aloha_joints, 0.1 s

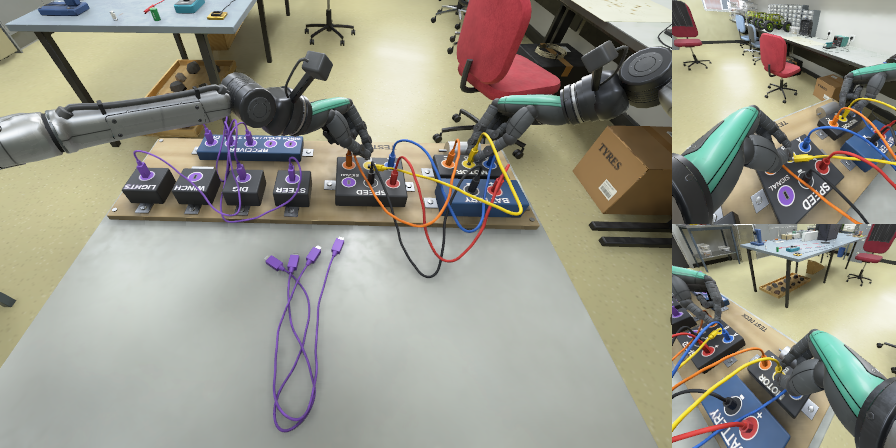R joints 73 57 -57 75 111 -62 -5, 607 -252 64, -21 52 -83, 93 37 0, 0, tips 15 37 125, 16 57 126, 7 45 63, -10 43 56, -22 42 51. L joints 96 34 -95 88 90 -26 48, 601 -53 72, -14 -65 -75, -95 29 -8, 0, tips 15 -39 123, 17 -52 125, 7 -44 67, -10 -42 59, -22 -41 53. Torso joints 196. Base. Head 0 40. Camera 163 0 398, 64 0 -77, 0 -100 0
[1.678, 0.597, -1.664, 1.538, 1.576, -0.448, 0.832, 0.00, 0.015, -0.039, 0.123, 0.017, -0.052, 0.125, 0.007, -0.044, 0.067, -0.010, -0.042, 0.059, -0.022, -0.041, 0.053, 1.272, 0.989, -1.003, 1.304, 1.938, -1.078, -0.096, 0.00, 0.015, 0.037, 0.125, 0.016, 0.057, 0.126, 0.007, 0.045, 0.063, -0.010, 0.043, 0.056, -0.022, 0.042, 0.051, 0.196, 0.000, 0.000, 0.000, 0.000, 0.697]

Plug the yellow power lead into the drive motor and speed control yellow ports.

[1.691, 0.596, -1.638, 1.529, 1.608, -0.479, 0.808, 0.14, 0.015, -0.026, 0.125, 0.015, -0.066, 0.125, 0.007, -0.044, 0.073, -0.010, -0.041, 0.065, -0.021, -0.039, 0.059, 1.287, 0.992, -0.996, 1.307, 1.937, -1.096, -0.082, 0.00, 0.017, 0.050, 0.120, 0.018, 0.042, 0.121, 0.007, 0.045, 0.063, -0.010, 0.043, 0.056, -0.021, 0.041, 0.051, 0.197, 0.000, 0.000, 0.000, 0.003, 0.695]
